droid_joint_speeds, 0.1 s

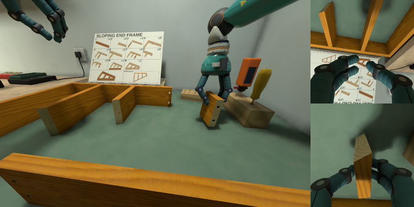R joints 107 51 -103 74 -64 78 -52, 529 -195 91, -21 0 -98, 0 -100 0, 15, tips 0 -16 144, 12 16 147, -12 16 147. L joints 145 86 -122 120 -96 57 154, 524 273 287, 56 1 -83, 0 100 1, 13, tips 0 16 145, 12 -14 147, -12 -14 146. Torso joints 457. Base. Head 0 25. Camera 199 0 235, 91 0 -42, 0 -100 0

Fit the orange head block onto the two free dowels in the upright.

[0.55, 0.41, -0.28, 0.94, 0.19, -0.14, 0.46, 0.99, 0.000, 0.000, 0.000, 0.000, 0.000, 0.000, 0.000, 0.000, 0.000, 0.07, 0.05, 0.02, 0.02, 0.02, 0.05, -0.02, 0.90, 0.000, 0.000, 0.000, 0.000, 0.000, 0.000, 0.000, 0.000, 0.000, -0.012, 0.000, 0.000, 0.00, 0.00, 0.00]
